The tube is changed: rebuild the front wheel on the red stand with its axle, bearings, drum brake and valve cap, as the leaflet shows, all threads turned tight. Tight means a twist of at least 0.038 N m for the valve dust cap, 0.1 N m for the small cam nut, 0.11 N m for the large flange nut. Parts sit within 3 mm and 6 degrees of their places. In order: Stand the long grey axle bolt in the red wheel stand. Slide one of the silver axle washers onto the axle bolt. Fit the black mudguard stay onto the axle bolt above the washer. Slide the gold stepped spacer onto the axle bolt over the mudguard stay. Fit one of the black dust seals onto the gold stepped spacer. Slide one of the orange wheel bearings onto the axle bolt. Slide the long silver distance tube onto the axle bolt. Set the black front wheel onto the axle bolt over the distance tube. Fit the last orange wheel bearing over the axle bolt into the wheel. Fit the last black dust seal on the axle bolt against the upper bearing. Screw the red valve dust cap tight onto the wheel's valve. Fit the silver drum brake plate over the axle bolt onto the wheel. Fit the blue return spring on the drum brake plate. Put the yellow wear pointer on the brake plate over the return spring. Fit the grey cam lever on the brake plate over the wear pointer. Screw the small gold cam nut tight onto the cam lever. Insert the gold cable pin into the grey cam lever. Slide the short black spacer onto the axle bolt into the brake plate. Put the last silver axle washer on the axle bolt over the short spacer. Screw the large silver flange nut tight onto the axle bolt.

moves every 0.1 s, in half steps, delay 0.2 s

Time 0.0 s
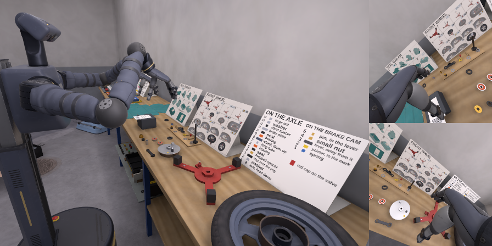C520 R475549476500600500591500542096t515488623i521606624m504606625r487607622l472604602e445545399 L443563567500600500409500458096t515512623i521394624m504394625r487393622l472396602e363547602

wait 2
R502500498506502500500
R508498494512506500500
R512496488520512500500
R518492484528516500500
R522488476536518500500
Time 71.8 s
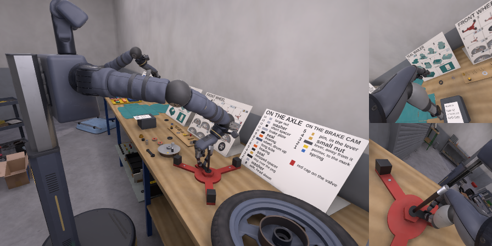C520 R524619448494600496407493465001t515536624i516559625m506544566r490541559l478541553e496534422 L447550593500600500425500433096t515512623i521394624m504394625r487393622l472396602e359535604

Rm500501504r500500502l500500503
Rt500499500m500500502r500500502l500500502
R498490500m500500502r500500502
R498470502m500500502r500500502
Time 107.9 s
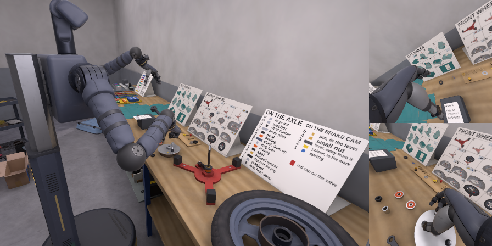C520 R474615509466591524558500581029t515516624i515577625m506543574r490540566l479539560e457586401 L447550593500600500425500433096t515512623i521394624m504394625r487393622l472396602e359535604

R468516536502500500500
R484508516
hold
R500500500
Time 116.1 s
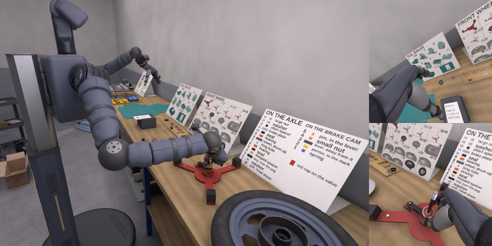C520 R530614440473591532577500564016t516526625i516570625m506545563r490543556l478542551e451572381 L447550593500600500425500433096t515512623i521394624m504394625r487393622l472396602e359535604

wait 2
Rt501507499i501493499
Rt499500500i500499500
Rt500499500i500501500
Rt500498500i500503500
Rt500497500i500504500
Rt500492500i500506500m500499503r500499502l500499501
Rt500493500i500503500m500500506r500496504l501498505
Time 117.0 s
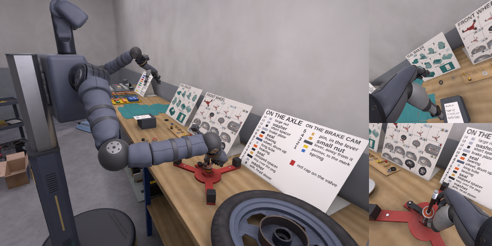C520 R530614440473591532577500564020t515524625i516573626m506545563r490543556l478542551e451572381 L447550593500600500425500433096t515512623i521394624m504394625r487393622l472396602e359535604

Rt500496500m500499507r500499505l500499503
Rm500500506r500499503l501498503
Rm500500505r500501504l501498503
hold
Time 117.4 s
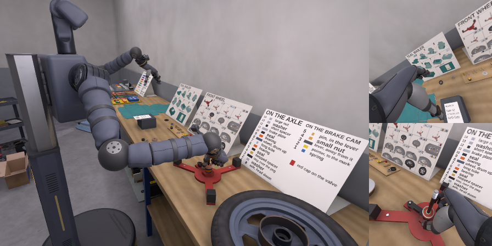C520 R530614440473591532577500564028t515517625i515577626m506544570r490541560l478540555e451572381 L447550593500600500425500433096t515512623i521394624m504394625r487393622l472396602e359535604

Rr500501503
Rm500500501r500500502l500500502
hold
Rr500499501
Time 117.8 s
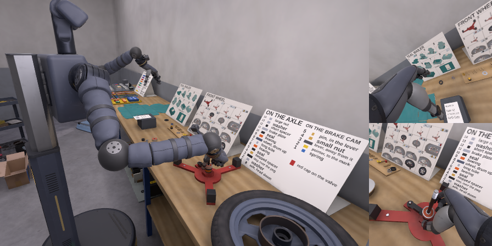C520 R530614440473591532577500564028t515517625i515577626m506544574r490541565l479538558e451572381 L447550593500600500425500433096t515512623i521394624m504394625r487393622l472396602e359535604

R500490500r500499501l500501501
R502470498
R506448494
R510430488
R512412482
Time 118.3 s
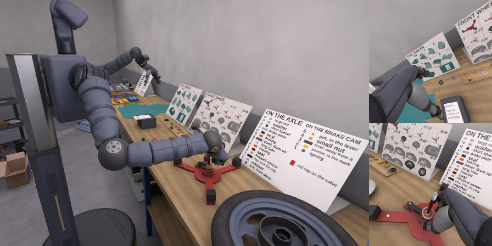C520 R531608439473591532577500564028t515517625i515577626m506544574r490540566l478539560e452570380 L447550593500600500425500433096t515512623i521394624m504394625r487393622l472396602e359535604

R514394482
R494410504500494500500t500506500i500495500
R456458542500484502500
R426500570500478502500t500506500i500495500e486508494
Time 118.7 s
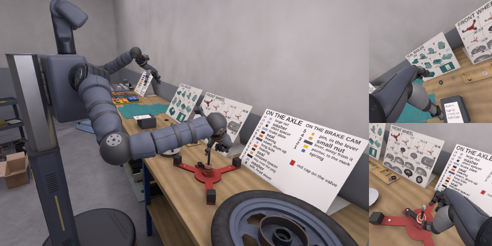C520 R533590436474591532577499564027t515517625i516576626m506544574r490540566l478539560e456563377 L447550593500600500425500433096t515512623i521394624m504394625r487393622l472396602e359535604

R416522580500478500500t500502499e480516496
R416532582502478500500t500507499i500493499m500500499r500500499l501500499e484518500
R416534582502478502500t500502499i500498499m499500500r500500501l501500500
R416532582500478502500t500507499i500494499m500500499r500500499l500500499
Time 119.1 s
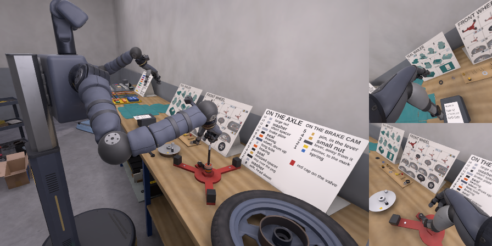C520 R515591453468591527564500577016t515525624i516569625m506544574r490540566l479539560e452565377 L447550593500600500425500433096t515512623i521394624m504394625r487393622l472396602e359535604

R416532582500478500500t499498500i499501500m500500501r500500501l500500501
R414532584502476500500i499501501
R414532584502478500500
R416532582502478500500
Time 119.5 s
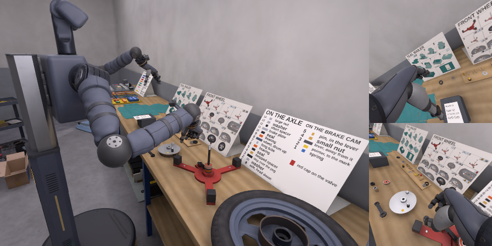C520 R498598469464591521552501586012t515528624i515567625m506544574r490540566l479539560e453568379 L447550593500600500425500433096t515512623i521394624m504394625r487393622l472396602e360535604

R416532582502478500500
R418532582500478500500l500500499
R416532584500478500500e516552560
R416532584502478500500e506564572
